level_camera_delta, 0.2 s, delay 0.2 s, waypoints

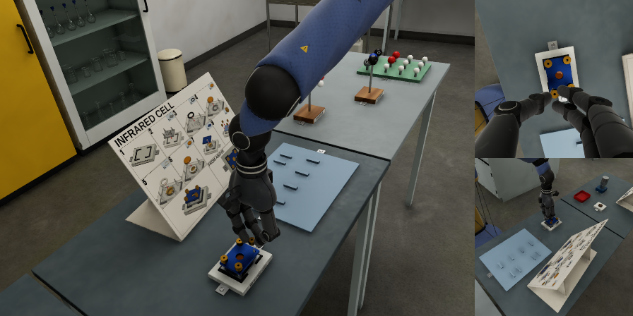R -23 608 578, -4 100 0, -64 -2 77, 3, tips 0 -15 177, 15 15 179, -15 7 176. Camera 684, -6 57 82, 100 10 0

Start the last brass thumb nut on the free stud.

R500506500500499496497t500505498i500495498m500500500
